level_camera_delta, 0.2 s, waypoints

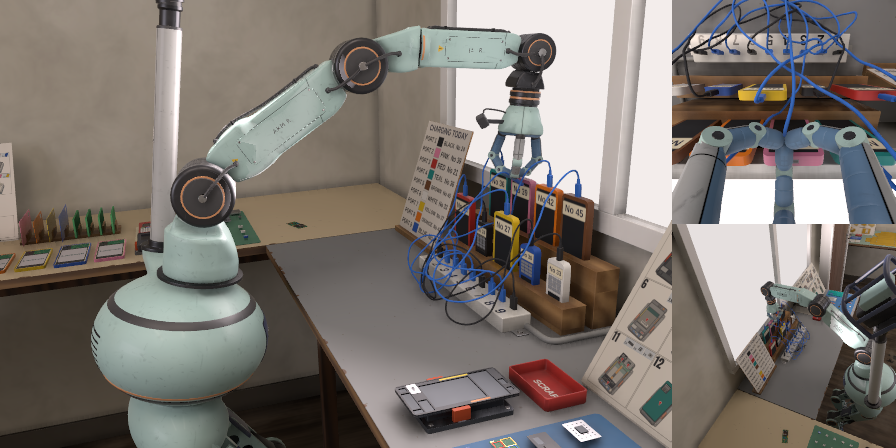R 354 287 1240, -11 99 -3, 23 6 97, 1, tips 0 -9 132, 8 5 132, -6 4 130. Base. Camera 515, -1 29 96, 100 4 0

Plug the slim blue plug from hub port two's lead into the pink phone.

R510494503505500485499t500503498i495496496m503498498
